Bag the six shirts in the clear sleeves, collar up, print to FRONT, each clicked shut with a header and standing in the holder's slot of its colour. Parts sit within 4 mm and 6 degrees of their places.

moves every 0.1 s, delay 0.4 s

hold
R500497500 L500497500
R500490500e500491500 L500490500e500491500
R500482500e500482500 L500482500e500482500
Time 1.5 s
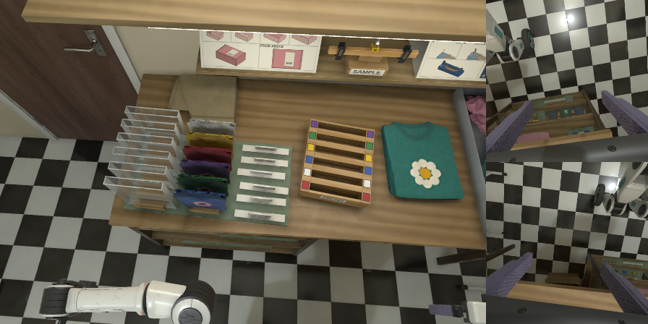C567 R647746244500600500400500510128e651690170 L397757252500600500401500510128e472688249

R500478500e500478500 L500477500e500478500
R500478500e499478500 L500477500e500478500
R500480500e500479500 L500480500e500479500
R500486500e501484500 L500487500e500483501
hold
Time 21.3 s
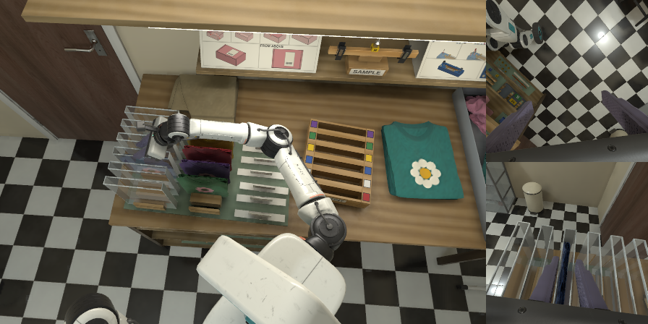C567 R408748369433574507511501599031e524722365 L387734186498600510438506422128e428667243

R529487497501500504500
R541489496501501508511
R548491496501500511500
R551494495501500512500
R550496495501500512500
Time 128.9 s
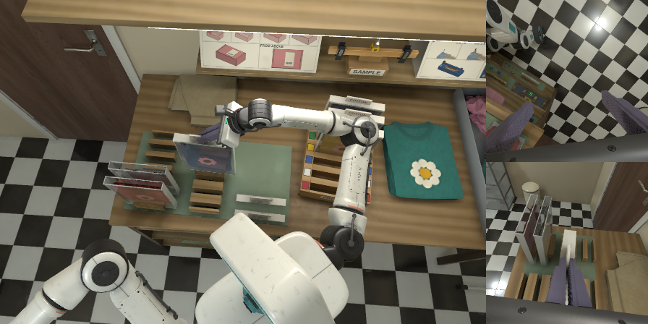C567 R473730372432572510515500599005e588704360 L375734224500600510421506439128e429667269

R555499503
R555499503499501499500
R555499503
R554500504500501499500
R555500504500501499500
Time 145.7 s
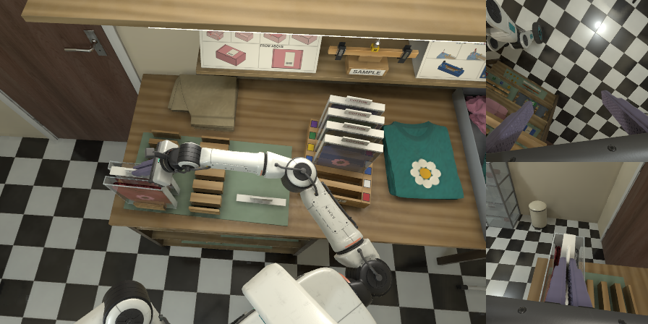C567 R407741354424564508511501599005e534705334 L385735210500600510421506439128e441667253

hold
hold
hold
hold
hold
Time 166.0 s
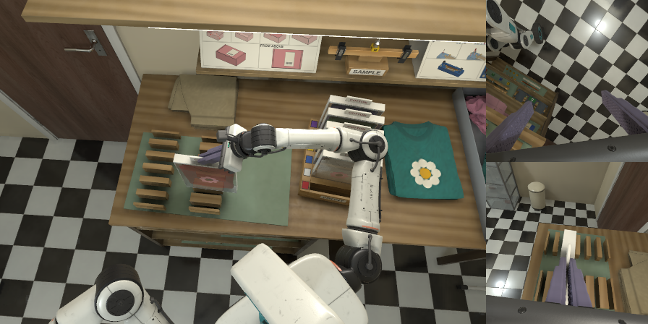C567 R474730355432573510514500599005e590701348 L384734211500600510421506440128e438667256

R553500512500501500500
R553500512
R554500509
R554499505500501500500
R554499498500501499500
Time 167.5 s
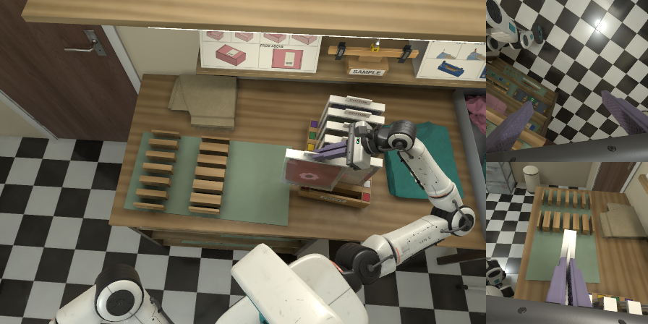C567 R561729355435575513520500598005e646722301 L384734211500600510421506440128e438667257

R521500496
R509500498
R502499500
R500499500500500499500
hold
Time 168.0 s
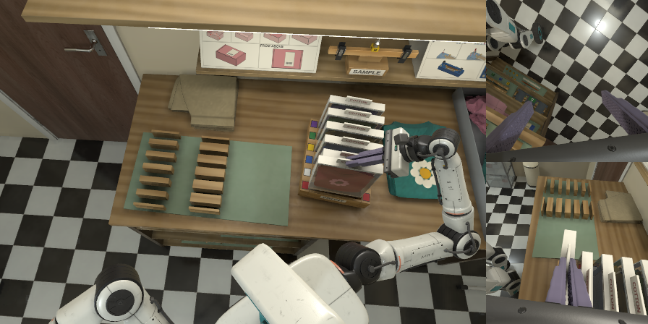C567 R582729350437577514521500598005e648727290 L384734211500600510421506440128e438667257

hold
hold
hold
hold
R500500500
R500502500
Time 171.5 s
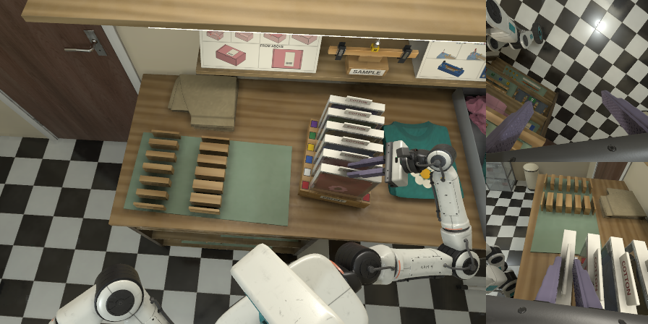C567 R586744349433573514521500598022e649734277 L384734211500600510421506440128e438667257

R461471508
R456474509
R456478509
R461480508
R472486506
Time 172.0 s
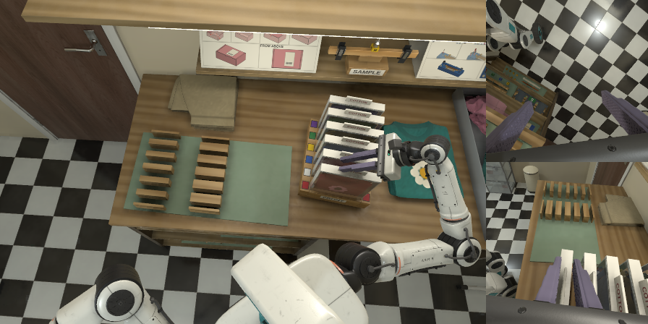C567 R572733352433573514521500598022e648727290 L384734211500600510421506440128e438667257

R483491504
R493496502
hold
hold
hold
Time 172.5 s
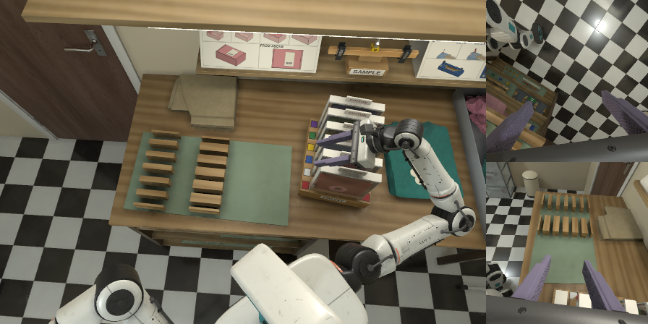C567 R554723356433573514521500598060e644719306 L384735211500600510421506440128e438667257

hold
hold
hold
hold
hold
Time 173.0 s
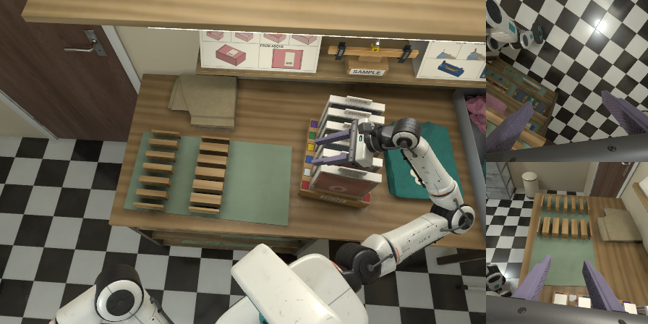C567 R554723356433573514521500598060e644719306 L384734211500600510421506440128e438667257

hold
hold
hold
hold
hold
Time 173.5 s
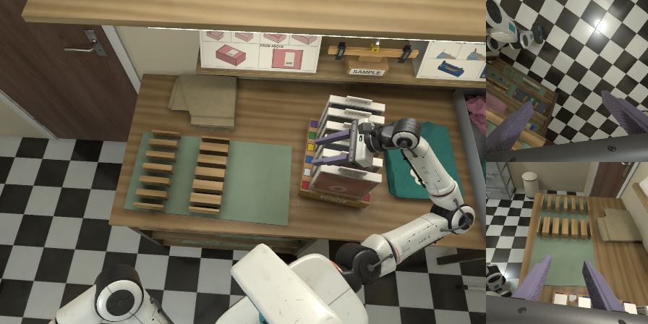C567 R554723356433573514521500598060e644719306 L384734211500600510421506440128e438667257

done
